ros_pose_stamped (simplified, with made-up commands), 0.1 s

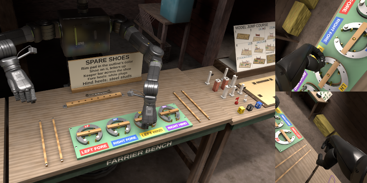R 524 -357 301, 0 1 -100, 94 35 0, 10, tips 17 29 106, 17 65 108, 7 43 74, -10 40 66, -22 39 59. L 582 166 52, -35 15 -92, -85 35 38, 2, tips 15 -37 124, 24 -58 126, 5 -50 123, -10 -40 59, -21 -40 54. Base. Camera 1366 -294 920, -72 37 -59, 41 91 7
right_pose: {position: {x: 0.5244, y: -0.3571, z: 0.3007}, orientation: {x: -0.572, y: -0.820, z: -0.002, w: 0.003}}
right_gripper: {position: 0.0097}
right_thumb: {thumb_x: 0.0173, thumb_y: 0.0294, thumb_z: 0.1059}
right_index: {index_x: 0.0174, index_y: 0.0650, index_z: 0.1079}
right_middle: {middle_x: 0.0065, middle_y: 0.0432, middle_z: 0.0741}
right_ring: {ring_x: -0.0098, ring_y: 0.0405, ring_z: 0.0659}
right_little: {little_x: -0.0216, little_y: 0.0395, little_z: 0.0594}
left_pose: {position: {x: 0.5816, y: 0.1661, z: 0.0520}, orientation: {x: 0.545, y: -0.816, z: -0.163, w: 0.106}}
left_gripper: {position: 0.0023}
left_thumb: {thumb_x: 0.0155, thumb_y: -0.0367, thumb_z: 0.1236}
left_index: {index_x: 0.0244, index_y: -0.0581, index_z: 0.1257}
left_middle: {middle_x: 0.0054, middle_y: -0.0501, middle_z: 0.1231}
left_ring: {ring_x: -0.0095, ring_y: -0.0400, ring_z: 0.0593}
left_little: {little_x: -0.0212, little_y: -0.0398, little_z: 0.0538}
base: {forward: 0.0000, left: 0.0000, turn_left: 0.000}

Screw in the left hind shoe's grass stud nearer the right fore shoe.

right_pose: {position: {x: 0.5243, y: -0.3572, z: 0.3008}, orientation: {x: -0.572, y: -0.820, z: -0.002, w: 0.003}}
right_thumb: {thumb_x: 0.0173, thumb_y: 0.0295, thumb_z: 0.1061}
right_index: {index_x: 0.0173, index_y: 0.0648, index_z: 0.1080}
right_middle: {middle_x: 0.0065, middle_y: 0.0433, middle_z: 0.0743}
right_ring: {ring_x: -0.0098, ring_y: 0.0405, ring_z: 0.0657}
right_little: {little_x: -0.0215, little_y: 0.0395, little_z: 0.0595}
left_pose: {position: {x: 0.5811, y: 0.1652, z: 0.0509}, orientation: {x: 0.318, y: -0.928, z: -0.182, w: 0.065}}
left_gripper: {position: 0.0000}
left_thumb: {thumb_x: 0.0163, thumb_y: -0.0486, thumb_z: 0.1194}
left_index: {index_x: 0.0223, index_y: -0.0473, index_z: 0.1217}
left_middle: {middle_x: 0.0054, middle_y: -0.0489, middle_z: 0.1223}
left_ring: {ring_x: -0.0095, ring_y: -0.0410, ring_z: 0.0573}
left_little: {little_x: -0.0212, little_y: -0.0408, little_z: 0.0518}
base: {forward: 0.0000, left: -0.0002, turn_left: 0.000}
